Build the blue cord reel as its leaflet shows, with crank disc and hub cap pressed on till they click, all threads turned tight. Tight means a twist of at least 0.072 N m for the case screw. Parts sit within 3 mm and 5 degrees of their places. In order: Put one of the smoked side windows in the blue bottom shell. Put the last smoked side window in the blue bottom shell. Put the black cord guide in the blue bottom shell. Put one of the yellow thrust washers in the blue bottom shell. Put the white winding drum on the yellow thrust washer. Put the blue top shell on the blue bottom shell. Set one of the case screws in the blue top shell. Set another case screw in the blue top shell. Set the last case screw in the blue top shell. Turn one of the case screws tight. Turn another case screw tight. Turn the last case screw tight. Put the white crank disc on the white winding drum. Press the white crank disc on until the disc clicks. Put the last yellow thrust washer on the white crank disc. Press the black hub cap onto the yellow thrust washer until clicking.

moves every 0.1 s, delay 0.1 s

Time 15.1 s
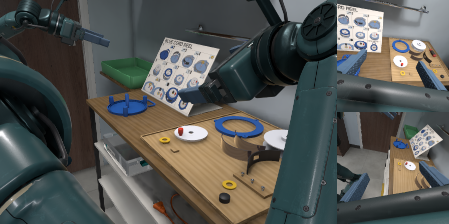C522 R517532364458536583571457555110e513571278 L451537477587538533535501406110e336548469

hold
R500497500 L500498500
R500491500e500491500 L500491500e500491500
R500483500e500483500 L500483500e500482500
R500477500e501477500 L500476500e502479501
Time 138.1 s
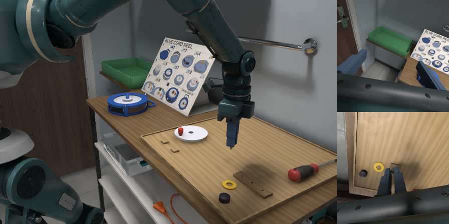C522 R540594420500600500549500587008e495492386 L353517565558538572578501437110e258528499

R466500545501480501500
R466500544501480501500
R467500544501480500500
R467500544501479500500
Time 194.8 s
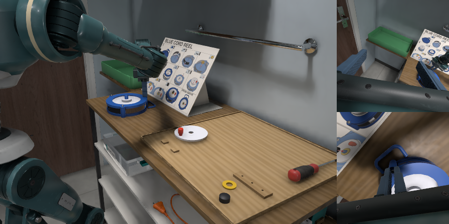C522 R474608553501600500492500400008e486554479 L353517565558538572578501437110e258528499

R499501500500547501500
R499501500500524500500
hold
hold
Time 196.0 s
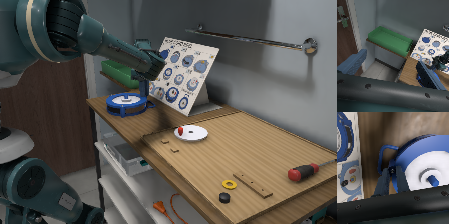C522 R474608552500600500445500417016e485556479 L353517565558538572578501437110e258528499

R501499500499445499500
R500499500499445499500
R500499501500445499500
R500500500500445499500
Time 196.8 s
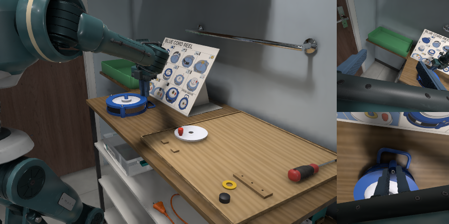C522 R474608552501600500584500446016e488550480 L353517565558538572578501437110e258528499

R500500500500446499500
R500500501500445499500
R500500500499445499500
R500500500499445499500
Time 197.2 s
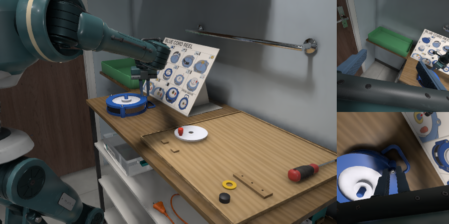C522 R474608552500600500598500521016e489547480 L353517565558538572578501437110e258528499

R500500500500445499500
R500500500499445500500
R501500500499446499500
R500500500499445499500
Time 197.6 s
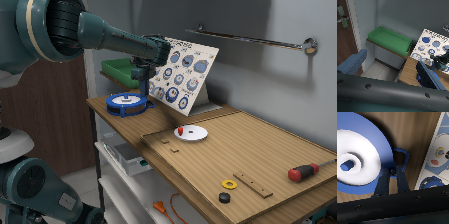C522 R474608552500600500553500585016e490545480 L353517565558538572578501437110e258528499

R500500500500445499500e501499500
R500500500500446499500
R500501500499445499500
R500501500499446499500
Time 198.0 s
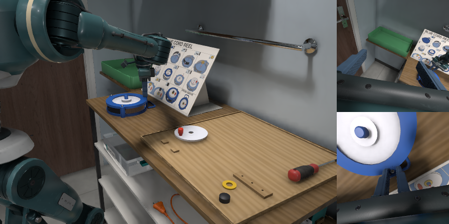C522 R474608552500600500476500597016e490544481 L353517565558538572578501437110e258528499

R500500500499445499500
R500500500499445499500
R500500500499449499500
R500500500500468500500
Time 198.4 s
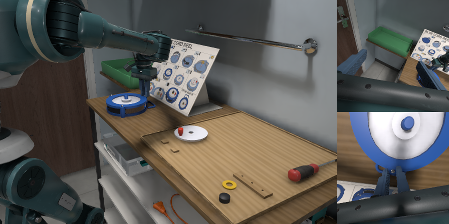C522 R474608552500600500409500542016e491541481 L353517565558538572578501437110e258528499

R500500500500488500500
hold
hold
hold
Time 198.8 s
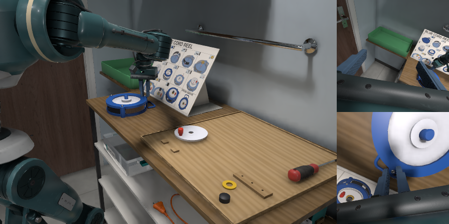C522 R474608552500600500403500524016e491541481 L353517565558538572578501437110e258528499

R500499501500500500484
hold
hold
hold
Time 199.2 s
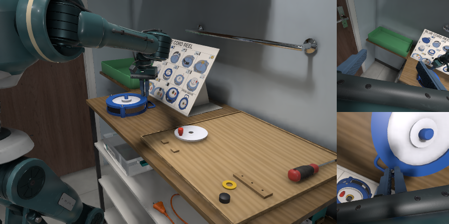C522 R474608553500600500403500524008e490541482 L353517565558538572578501437110e258528499

R500500500500504500500
R500500500500524500500
R500500500501546501500
R500500500501557501500
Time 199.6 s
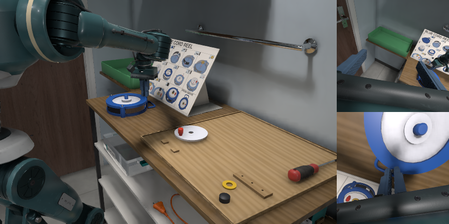C522 R474608553500600500411500545007e490541482 L353517565558538572578501437110e258528499

R500500500501559501500
R500500500501559501500
R500500500501559502500
R500500500501560501500
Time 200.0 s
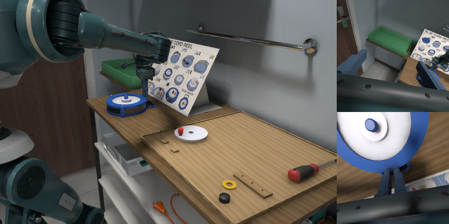C522 R474608552500600500476500597007e490543481 L353517565558538572578501437110e258528499

R500500500501559501500
R500500500501559501500
R500501500501559501500
R500501500501560501500
